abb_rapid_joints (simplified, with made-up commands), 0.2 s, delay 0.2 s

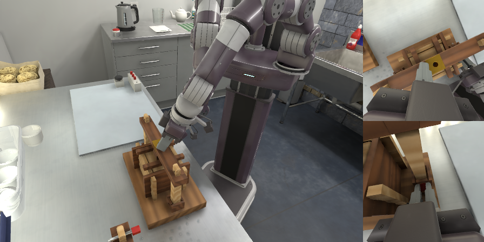R joints -31 56 56 75 57 -55 5, 443 -139 49, 68 -40 -61, -49 -87 2, 13. L joints -14 46 26 68 41 29 -84, 562 -12 199, 19 -38 -91, -90 -44 0, 0. Torso joints 837. Base. Camera 964 334 673, -67 -46 -58, -59 81 4
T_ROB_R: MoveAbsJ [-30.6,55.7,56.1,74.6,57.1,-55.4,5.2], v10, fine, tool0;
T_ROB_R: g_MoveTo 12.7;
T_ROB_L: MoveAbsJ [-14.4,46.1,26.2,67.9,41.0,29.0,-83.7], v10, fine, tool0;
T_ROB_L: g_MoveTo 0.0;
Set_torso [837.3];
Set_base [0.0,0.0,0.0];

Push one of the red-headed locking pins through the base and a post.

T_ROB_R: MoveAbsJ [-29.4,56.2,55.5,73.9,56.8,-55.3,4.5], v30, fine, tool0;
T_ROB_R: g_MoveTo 0.0;
T_ROB_L: MoveAbsJ [-14.5,47.2,26.1,67.3,40.7,29.1,-83.5], v30, fine, tool0;
